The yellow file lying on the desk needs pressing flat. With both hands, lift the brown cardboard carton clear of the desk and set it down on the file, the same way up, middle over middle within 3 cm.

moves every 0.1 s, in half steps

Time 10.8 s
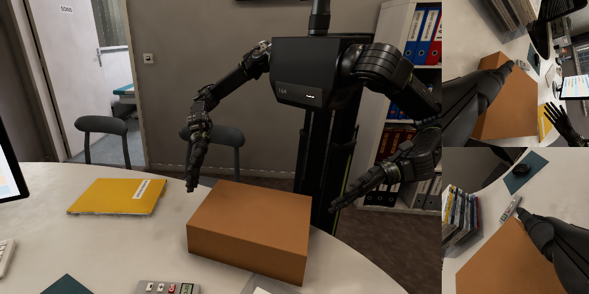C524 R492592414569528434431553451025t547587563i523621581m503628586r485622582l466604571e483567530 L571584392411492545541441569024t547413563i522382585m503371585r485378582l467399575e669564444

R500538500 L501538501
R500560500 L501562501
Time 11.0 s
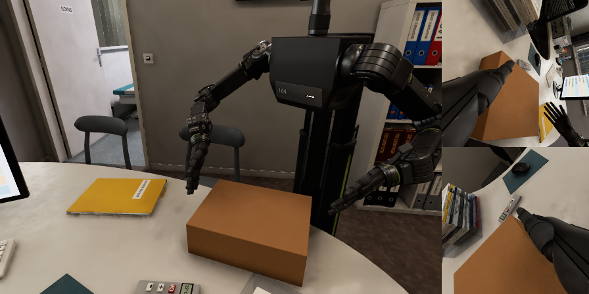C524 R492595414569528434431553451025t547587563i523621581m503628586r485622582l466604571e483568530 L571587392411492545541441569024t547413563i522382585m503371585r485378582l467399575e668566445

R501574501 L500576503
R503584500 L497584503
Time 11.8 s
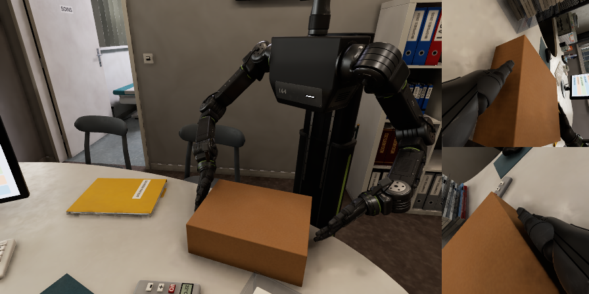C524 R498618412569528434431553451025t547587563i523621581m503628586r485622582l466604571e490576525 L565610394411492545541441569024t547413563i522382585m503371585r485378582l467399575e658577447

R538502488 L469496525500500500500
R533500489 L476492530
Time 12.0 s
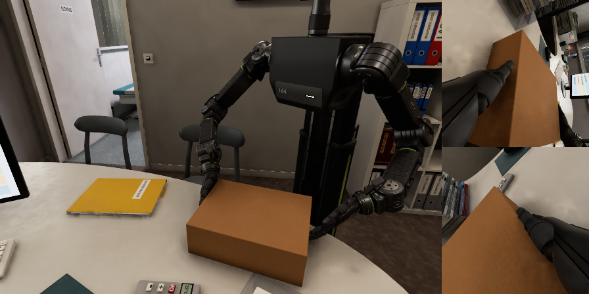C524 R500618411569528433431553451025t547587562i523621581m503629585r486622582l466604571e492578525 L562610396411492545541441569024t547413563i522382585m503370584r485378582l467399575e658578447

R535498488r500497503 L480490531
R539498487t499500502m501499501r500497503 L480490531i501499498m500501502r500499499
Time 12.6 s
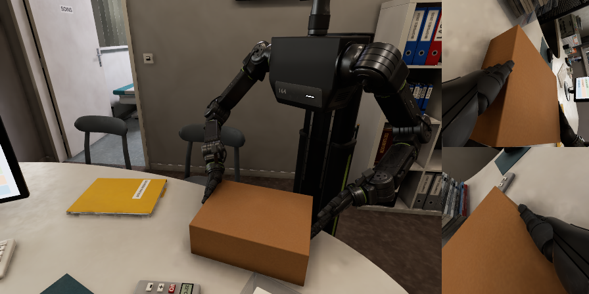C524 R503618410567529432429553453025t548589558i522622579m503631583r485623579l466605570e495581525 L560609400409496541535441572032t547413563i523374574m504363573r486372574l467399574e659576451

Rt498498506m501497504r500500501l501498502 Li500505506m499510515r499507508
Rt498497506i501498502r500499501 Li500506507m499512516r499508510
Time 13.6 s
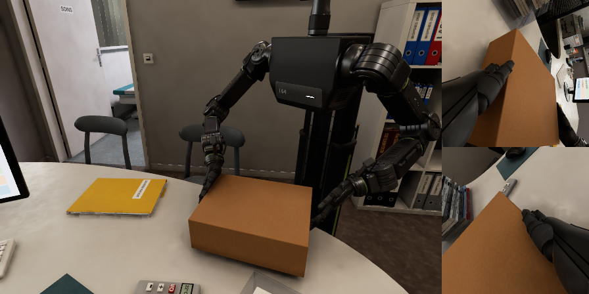C524 R502609411566530431429553454022t539591561i523620579m503629585r484623581l466603569e493579527 L559600400409497541534439571029t547413563i520378578m498365577r480376578l467397572e663572448

R466416525497502500500t506493507i500498503m502496504r502496504l501498503 L419412532501522513500i504509510m506522523r507513514
R447422536496504498500t509492507r502496504 L397416538502524514500i505509510m506523523r508513513l499499498
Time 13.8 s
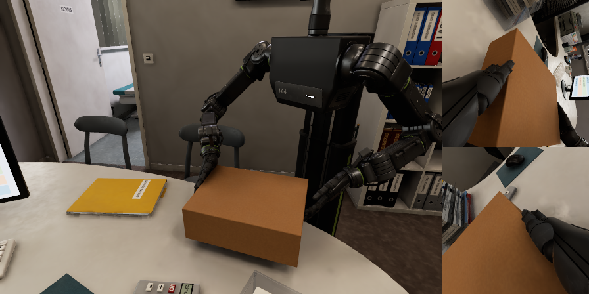C524 R497602413565530430428553456022t538590562i523620580m503629585r484622581l467603570e490576530 L554594402410498543535439571028t547413563i520378579m498366578r480377579l467396571e662573445

R431432545496506498500t511492506m502496504r502496505l501498503 L378424544502526514500i505509510m508524523r506512512
R422440551496508498500t512492507i500498503m501496505r502496505 L367430549502528514500i505509510m506525523r506512512
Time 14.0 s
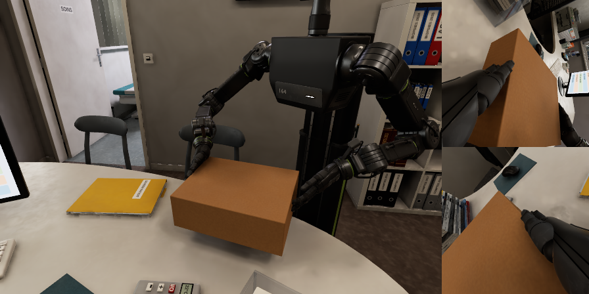C524 R490597417562530428426553458023t539589561i523620580m504629585r485622581l467603570e487572534 L546588404411498546537438570028t547413563i522379580m500367580r482378580l466397572e657579443

R418446552496510498500t511492507m501497504l500498503 L361436551502530514500i505507508m507525523r507512512l500499499
R416450553496510498500t512491507m500496505 L360440550502532514500i504509509m507526523r507512512l500499499
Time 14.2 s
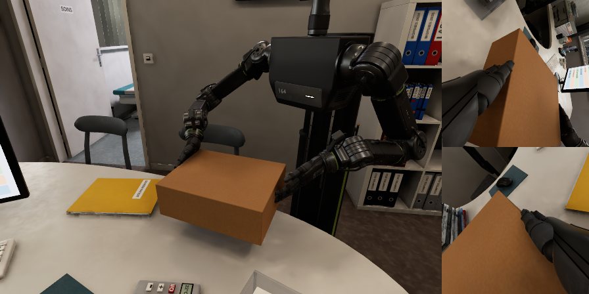C524 R482593422560530426425553461023t540590561i524621580m505629585r486622581l468603570e485567540 L539585406412498548539438568027t547413563i522379580m501367580r483378581l466397572e647587440

R415452551497510500500t512491507i499498504l499497504 L359442552503532516500m507527523e360566424
R415452551497508500500t513490507i498497504 L359444552503532516500i502509509m506528524r506513513l500499498e361550415
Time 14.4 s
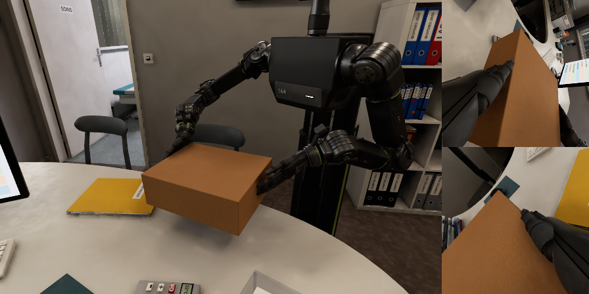C524 R470589429555530422423553466023t540590561i524621580m505629585r486622581l467603571e484562544 L525580409415498553543438566027t547413563i524380581m503367581r485378581l466396571e636593436

R415452549497508500500t514490507i498497504 L359444555503532516500m505529524e363534405
R415454549497508500500t514489508l499497504 L358446557502532514500i501508508e362518398
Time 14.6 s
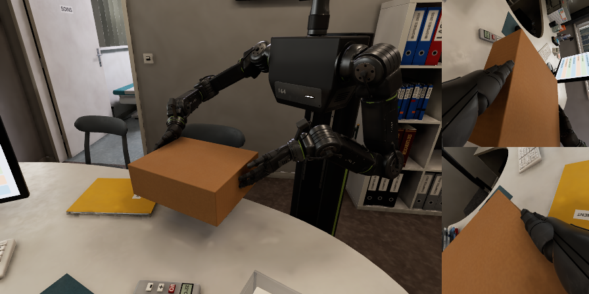C524 R461585434551530419421553470023t540589561i523621581m505629585r486622582l467603571e482558548 L515576412418497557546438564026t547413563i525380582m504368581r486378582l467397572e625596430

R415456549496508498500t516488508m499496504r500495505 L359448558503534513500i500508508m504530524r504512511l500499499e362502395
R415458546496508498500t515488508 L359450558503534513500r504511511l500499499e363488397
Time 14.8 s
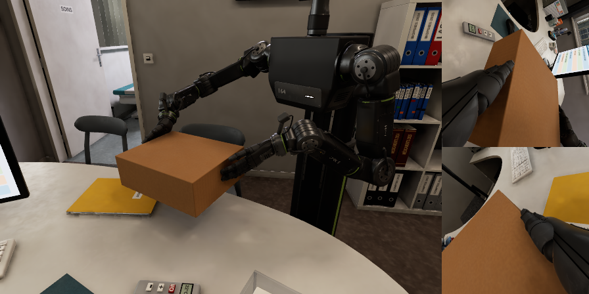C524 R451582440547530417420553473023t541589561i523621581m505629585r486622582l467604571e482554551 L504573415420498560549438562026t547413563i524380582m504368582r486378582l467397572e614597422

R415460546497508500500t516488508 L359452558505534514500i500507507e364476404
R415462543497508500500t517488507i498496504m498496504r499495505l499496504 L359456558505534514500i499507507m504530524r504511511l500499498e365462405
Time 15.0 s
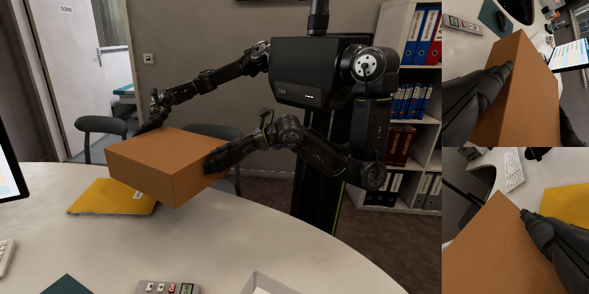C524 R441579445543530415419553477023t541589561i523621581m505629585r486622582l467604571e482551553 L493570418423498564551438559026t547413563i524380582m504368582r486378582l467396571e603596415

R415466543497508500500l498496504 L360458560505534514500r504512511e367448410
R418470540497508500500t517487508i498497503 L363462560505532514500i499507507r504512511e373436420
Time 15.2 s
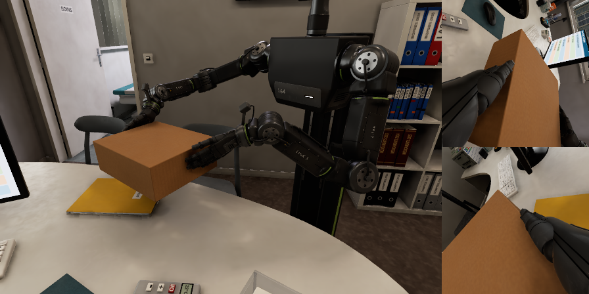C524 R431576451539530413418553481023t541589562i523621581m505629585r486622582l467603571e481550553 L481568421427498568554438556026t547413563i523380582m503368582r485378582l467397572e592593407

R423476536496506501500m497496505l498497502 L370466559505532514500r504511510l499499499e381426426
R433480530497506500500t517486508i498497504r498496505 L383472555505530514500i499506506r504511510e391420434
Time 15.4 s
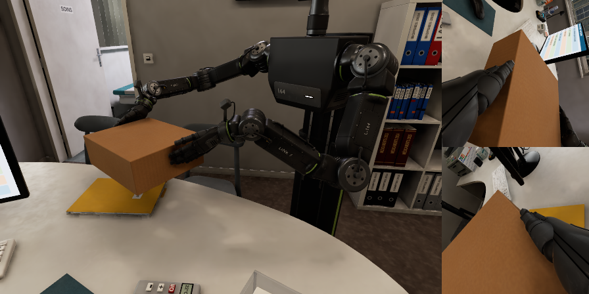C524 R422574456535530411417553485023t542589562i523621581m505629585r486622582l467603571e481549553 L470566424430498571557438554026t547413563i523380582m503368582r485378582l467397572e582587401

R445486522497504500500t518485508i498496504l498497503 L399476552506528513500r504512510e403422447
R461488513497502500500t518484509m497496504 L416480547506526513500m506530523l500499499e418436471
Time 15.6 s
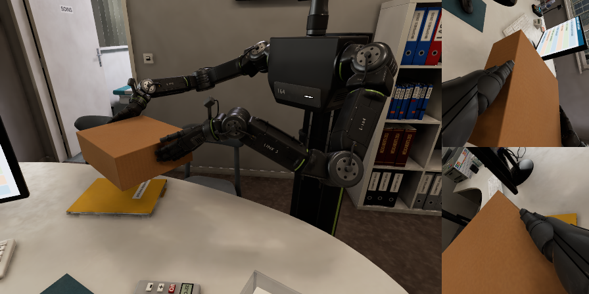C524 R414573461531530410416553489024t542589562i523621581m504629586r486622582l467603571e480549552 L462565426433498574559438552026t547413563i523380582m502368582r485379582l466396571e575581396

R474490504m497497503 L435482544508524515500m506530523r505512510e432452493
R490492495497496500500t517484508m497497503r499495505 L455482540508522515500
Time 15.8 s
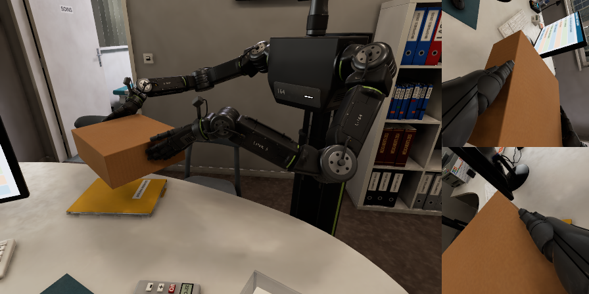C524 R410573463529529409416553491024t544588563i523620581m504629586r486622582l466603571e479549551 L456565427434498575560438551026t547413563i522381583m502369583r485380583l466396570e570577395

Rt517484508i498496504m498496504 L474482537i500505505m507530523
Rt518484507r498495505
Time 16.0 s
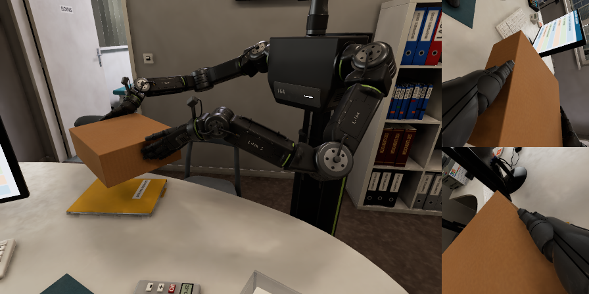C524 R407573464528529408416553492024t545587564i522620582m503628586r486621583l466603572e479548550 L453565428435498576561438550025t547413563i522381583m502369583r485380583l466395570e568576395

Rt517483508i498496504r497496504 Li500504504r505510509
Ri498496504
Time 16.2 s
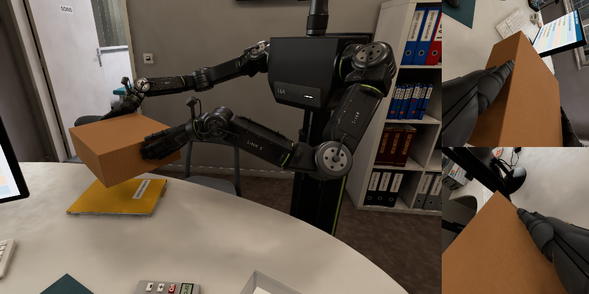C524 R407573464527529408416553492024t546587564i522619582m503628586r486621583l466603572e479548550 L453565428435498576560438550025t547413563i523381583m502369583r485380583l466395570e568576395

Rt515484508m498497503r497496503
Rt515484508i498496504 Li500504504m508530523
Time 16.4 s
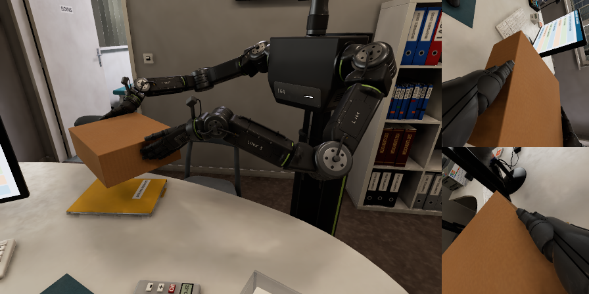C524 R407573465527529408416553492025t546586564i522619582m503628587r486621583l466603572e479548550 L453565428435498576560438550026t547413563i523381583m502369583r485380583l466395570e567576395

R524502476m499498502r497497503e495516483 L495490534i500503503r506510510e484498503
R524516476t515486506r497496504e495528483 L495504534e484512503
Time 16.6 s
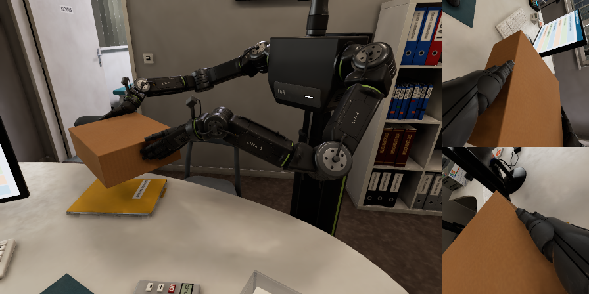C524 R407574465527529408416553492025t547586564i522619582m503628586r485621582l466603572e479549550 L453565428435498576560438550026t547413563i523380582m503369582r485379582l466395570e567576395

R524534476i498497504e495546483 L495522534e484528503
R523550474t514487506r498496504e496558480 L495538534e486540505
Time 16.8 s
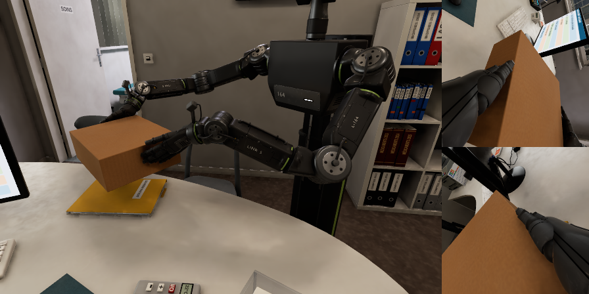C524 R407577465527529408416553492025t547586564i522620582m503628586r485621582l466603572e479551550 L453569428435498576560438550026t547413563i523380582m503369582r485379582l466395570e567579395

R523558474t514487505i498497504m499498502l500498502e496564480 L495546534e487546506
R524556476t513487507i498498502e497562481 L495544534i499503503m508531523r505510510e487546506
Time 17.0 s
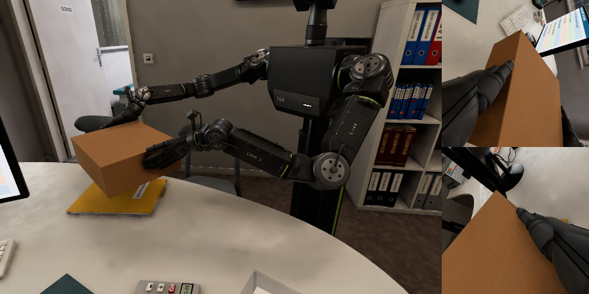C524 R407582464527529408416553492025t547586564i522620582m503628586r485621582l466603572e479556550 L453573428435498576560438550026t547413563i523380582m503369582r485379582l466395570e568583396

R524550476t513487506m499498502r499496504e495560483 L497538532e486544505
R524544476t513488506i498498502e495558483 L497534532r505510509e486542502
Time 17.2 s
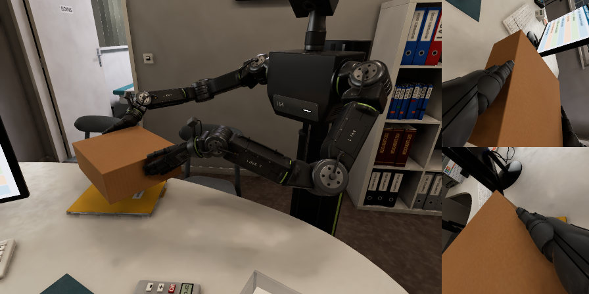C524 R407588464527529408416553492025t547587563i522620582m504629586r485621582l467603571e479561550 L453579428435498576560438550026t547413563i523380582m503369582r485378582l466395570e568588396

R524546476t513488505e495558483 L495534531i499503504r505511510e486542502
R524544476i499498503m499498503e495558483 L495534531i499503504e483542502
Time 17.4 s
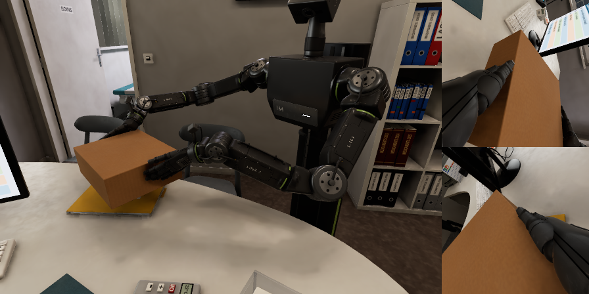C524 R407592464527529408416553492025t547587563i522621581m504629585r485622582l467604571e479565550 L453584428435498576560438550026t547413563i523380582m503369583r485379583l466395570e568592396

R524546476t513489505l499497503e495560483 L495536531i499503503r505510509e484542503
R523544477i499498502e495558483 L497534532e484542503
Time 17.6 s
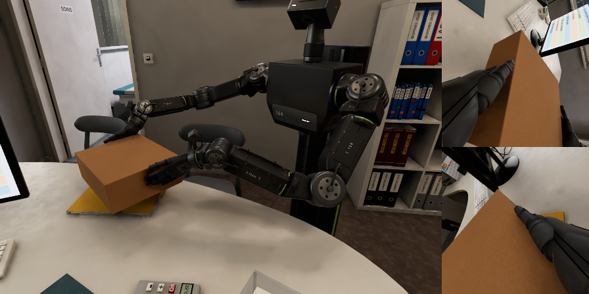C524 R408595464527529408416553492028t551585563i521622580m503630585r485622581l466604570e479570549 L453587428435498576561438550026t547413563i523380582m504369583r486379583l466395570e568597396

R523544477t508493503i499495506m499498503e497556484 L497532532i499502502e484540503
R520532477t493507497i501494507m502497503r501495506e495552486 L497526532r502509508e484538500
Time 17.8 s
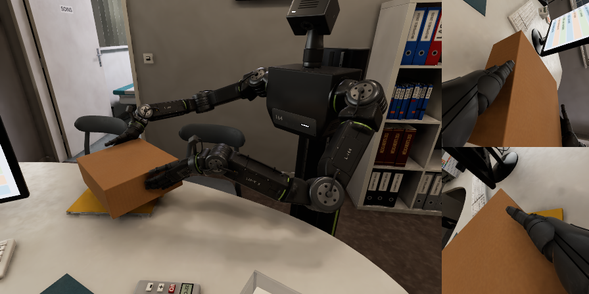C524 R408601464529530409416553491037t559578567i519623578m501631583r482623580l464604570e479574549 L453592428435498576561439550026t547413563i523381582m506369583r488379583l466395570e568601396

R520518477t489509496m502497504r502495506e495542488 L497512532e482528500
Ri502493507m503496504l502496505 Li498501502r501509508
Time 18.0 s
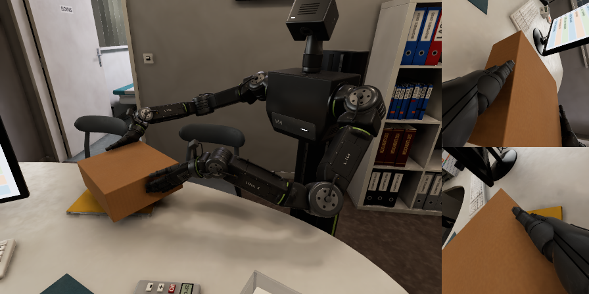C524 R408603464529530409416553491031t552583565i519624577m501631583r482623580l464604570e479578549 L453594428435498576561439550026t547413563i523381582m506369583r488379583l466395570e567605395

R520492477494494500500t495504498i503493508m504496505r503494507 Lm504530523r500509509
R520490477i503492508r504494508l503496505 Li498501501
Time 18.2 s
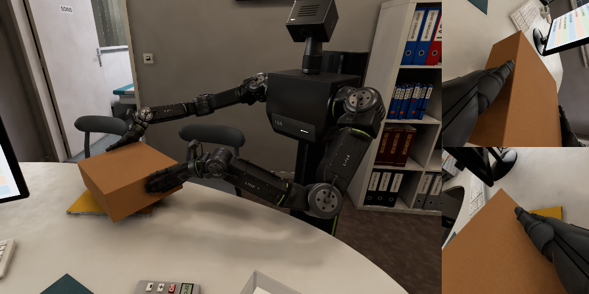C524 R408603464529530409416553491029t550586563i519624577m502631583r483623580l465604570e479579550 L453594428435498576561439550026t547413563i522380582m505369583r487379582l466395570e567605395

Ri503492509m504494507r504493508l503495506 Lr499509509
Rt497501500i504491509m504494506r504492509 Lr500509508
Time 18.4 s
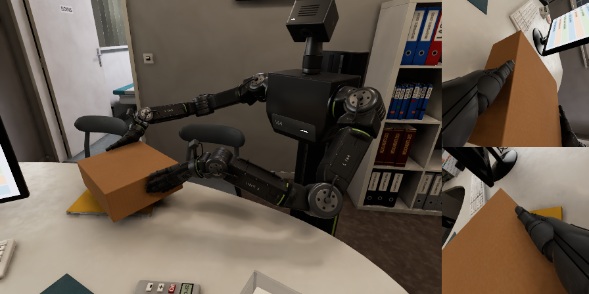C524 R408603464529531409416553491028t550586563i520623578m502631583r483623580l465604570e479579550 L453594428435498576561439550026t547413563i522380583m505369583r487379582l466395570e567605395

Ri504491509m504494506r504492508l503495506 Lm504530523r500508508
R517494477t495502500i505490509m504493507r504493508l503495506 L494490532r500508508
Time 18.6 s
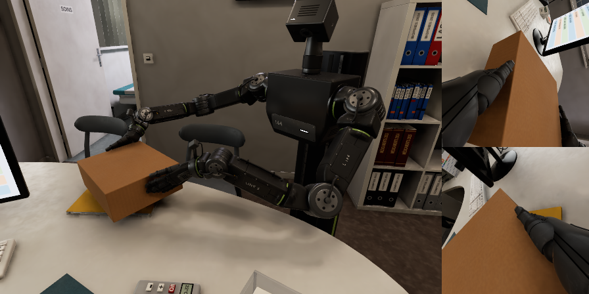C524 R408603464529531409415553491028t550586563i520623579m503630584r484623581l466604571e479579550 L453594428435498576561439550026t547413563i521381583m504369583r486379582l466395570e567605395

R505496482493494501500r504493508 L483496539509518513500i500500499r499508508
R489502488493494504500i505491508r504493508 L469506543508518515500
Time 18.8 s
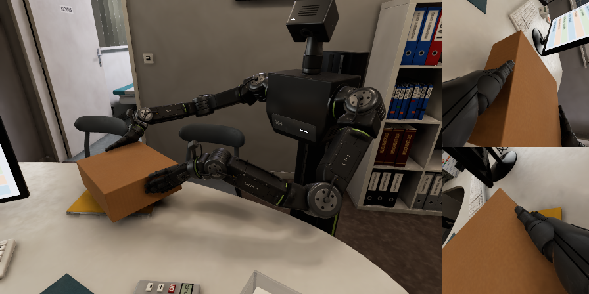C524 R407604465529531409415552491028t550586563i522622578m504630583r484623580l466604570e478579549 L452595429435497576562440550026t547413563i521380583m504369583r486379582l466395570e567605396

R473514494494494505500t493503500i505492506r504494507 L453522550506518519500
R466526498494494505500i504491509 L447534552507516520500i501500499
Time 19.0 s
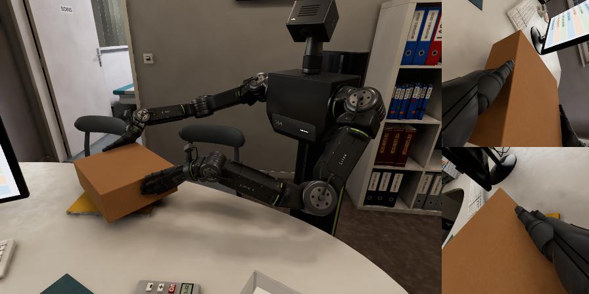C524 R402606467528531409414550491028t550586562i523622578m504631583r484624580l466604570e478580547 L448598430436496577564441550026t547413563i521380583m504369583r486379582l466395570e564605398

R475534493494494505500i504491509m503493508r504493507 L455540548i501500499m504530523
R492536485i504491510r504493508 L471536542506514516500i501500498r499508508
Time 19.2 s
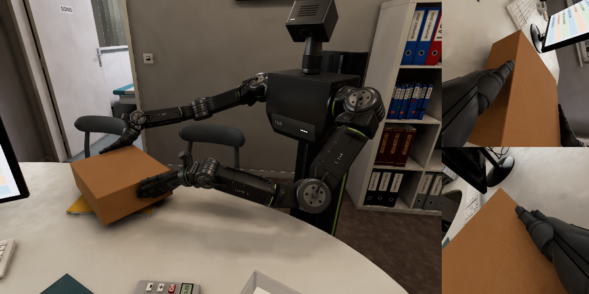C524 R398610468528532409413549490028t550586562i523622578m504631583r484624580l466605570e477581543 L444603432437493577565441548026t547413563i521380583m504369582r486379582l466395570e562605401

R507528478i504490511 L486524536502514514500i501500498
R516520475m503491510r505491509l503494507 L494514532i502499497r499508508
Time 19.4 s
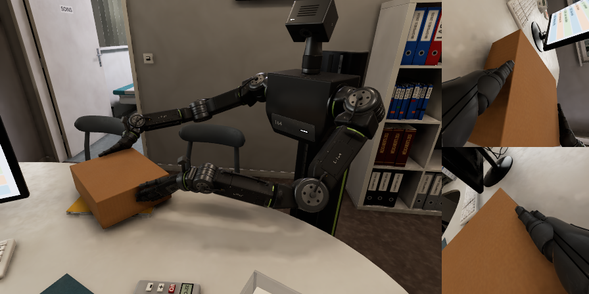C524 R397613469528532409413548490028t549586562i523623578m504631583r484624580l466605570e477582540 L443606432437492577566441547027t547413563i521380582m504368582r485378582l466395570e561605402

R520512474i503489511r505492508 L497506530i502499496
R521510473t493502500i503488512m503490511r505492508l503493507 L497504530i502498495
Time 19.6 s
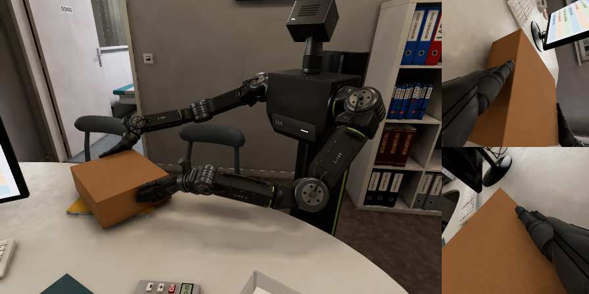C524 R397614469527532409413548491028t550586562i523622578m504631584r485623580l467604571e477583539 L443607433438492578566442547027t547413563i523379580m506368582r487378582l466395570e561605402

Rr505490509 L495502528i501497494
Rt490503500i503487512m502490510r504490510l502493507 Li500501500m501530524
